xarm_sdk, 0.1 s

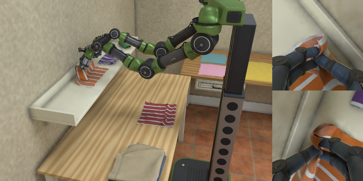R 866 -85 439, 51 2 -86, -74 -50 -45, 0, tips 0 -5 141, 12 7 144, -12 6 144. L 866 112 437, 49 29 -82, 69 -71 16, 0, tips 0 6 141, 12 -6 144, -12 -7 144. Base. Camera 69 1521 1182, 24 -82 -51, -96 -27 -2
right.set_servo_cartesian([865.7, -85.1, 439.4, -152.5, -13.6, -63.3])
right.set_gripper_position(0)
right.move_thumb(0.0, -5.1, 141.5)
right.move_index(11.5, 6.9, 144.4)
right.move_middle(-11.5, 6.3, 144.5)
left.set_servo_cartesian([866.2, 112.1, 437.3, 169.3, -33.0, 49.8])
left.set_gripper_position(0)
left.move_thumb(0.0, 5.7, 141.4)
left.move_index(11.5, -5.7, 144.0)
left.move_middle(-11.5, -6.7, 144.3)
base.move(0.0, 0.0, 0.0)

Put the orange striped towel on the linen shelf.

right.set_servo_cartesian([849.3, -84.9, 436.5, -152.6, -15.0, -63.8])
right.move_thumb(0.0, 10.9, 132.5)
right.move_index(11.5, -6.8, 138.0)
right.move_middle(-11.5, -7.3, 138.1)
left.set_servo_cartesian([850.5, 113.3, 434.3, 164.1, -30.7, 53.5])
left.move_thumb(0.0, -9.5, 133.3)
left.move_index(11.5, 7.4, 137.5)
left.move_middle(-11.5, 7.0, 137.6)
base.move(-0.1, 0.0, 0.0)
